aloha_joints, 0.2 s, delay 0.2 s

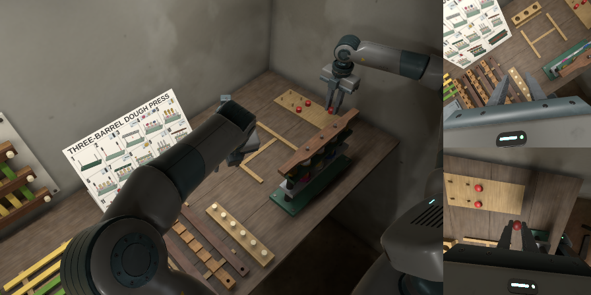R joints 120 68 -116 90 -79 92 109, 573 -548 136, 1 0 -100, -100 -1 -1, 23. L joints 143 20 -115 110 -61 61 53, 543 10 314, 34 -16 -93, -43 -90 0, 47. Torso joints 583. Base. Camera 113 351 997, 53 -41 -75, -66 -75 -6
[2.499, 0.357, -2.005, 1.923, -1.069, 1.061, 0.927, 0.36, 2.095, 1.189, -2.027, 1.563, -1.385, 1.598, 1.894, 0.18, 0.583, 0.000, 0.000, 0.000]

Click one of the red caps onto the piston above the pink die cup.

[2.499, 0.357, -2.005, 1.922, -1.070, 1.061, 0.927, 0.36, 2.229, 1.119, -1.939, 1.693, -1.268, 1.764, 2.111, 0.00, 0.583, 0.000, 0.000, 0.000]
